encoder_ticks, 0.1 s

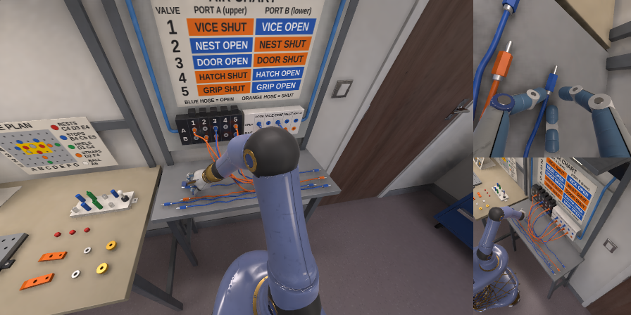R joints -11 24 7 119 88 21 -57, 538 258 19, 41 55 -73, 91 -22 34, 21, tips 0 -17 146, 16 10 147, -16 9 146. Torso joints 424. Base. Head -10 41. Camera 23 136 617, 74 -13 -66, -18 -98 0
1918,2321,2130,3400,3052,2288,1397,21,0,-17,146,16,10,147,-16,9,146,424,0,0,2048,1933,2515

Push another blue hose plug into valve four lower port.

1921,2329,2133,3401,3078,2285,1370,22,0,-19,147,16,10,147,-16,9,147,424,0,0,2048,1933,2515
